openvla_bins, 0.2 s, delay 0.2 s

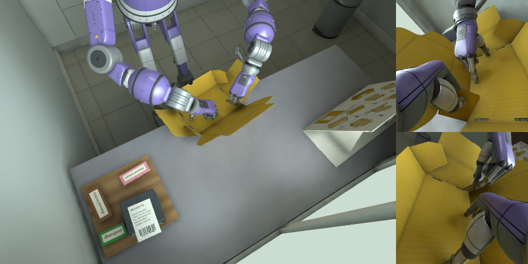R 28 -68 1045, -1 42 91, 97 -22 11, 67, tips 14 -11 122, 13 99 125, 6 43 74, -10 40 66. L 144 -132 1028, -8 49 87, 48 -75 46, 0, tips 12 -44 122, 16 -56 125, 6 -45 63, -10 -43 55. Base. Camera 935, 3 -42 -91

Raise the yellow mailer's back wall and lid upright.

128 128 128 128 128 128 139 129 127 128 129 128 128 128 128 128 128 128 128 127 129 134 128 128 128 0 128 128 128 128 128 128 128 128 128 128 128 128 128 128 128
